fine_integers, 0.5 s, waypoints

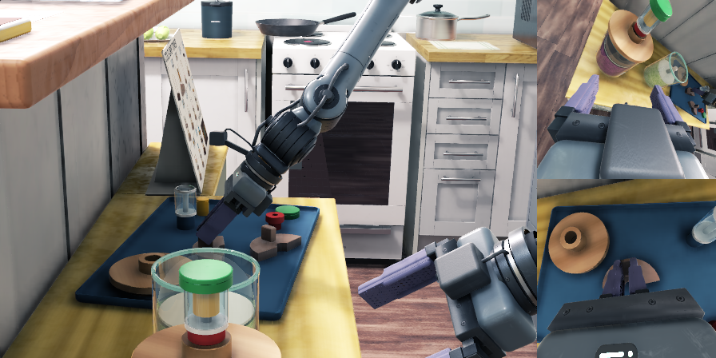R 453 -325 49, 64 5 -77, 7 -100 0, 14. L 234 281 183, 79 -22 -57, 5 -91 41, 94. Base. Camera 320 908 516, 3 -96 -29, -100 -3 1
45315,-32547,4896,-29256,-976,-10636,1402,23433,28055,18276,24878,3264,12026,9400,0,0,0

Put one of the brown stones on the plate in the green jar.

44723,-20155,15750,-30197,4989,-11007,892,23432,28054,18279,24878,3264,12026,9400,-3,-17,0
